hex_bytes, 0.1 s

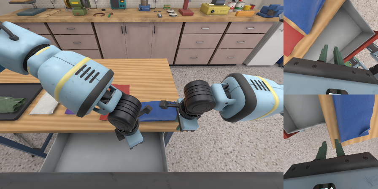R 159 438 216, 1 99 10, 1 -10 99, 26. L -42 449 160, 0 100 4, 47 4 -88, 20. Base. Head 0 49. Camera 1356, 0 75 66, 100 0 0

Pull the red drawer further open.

800800800800800800C277DF8408107E47E5739D0F800800800800800
